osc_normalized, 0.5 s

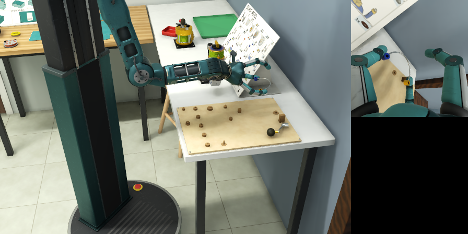R 423 440 140, 73 63 -26, 66 -59 46, 96, tips 0 -63 152, 41 24 152, -51 30 152. Base. Camera 910 -818 883, -48 66 -57, 82 57 -3

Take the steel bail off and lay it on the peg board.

[0.085, 0.013, -0.356, -0.066, 0.026, -0.010, -0.10, 0.000, 0.000, 0.000, 0.000, 0.000, 0.000, 0.000, 0.000, 0.000, 0.000, 0.000, 0.000]
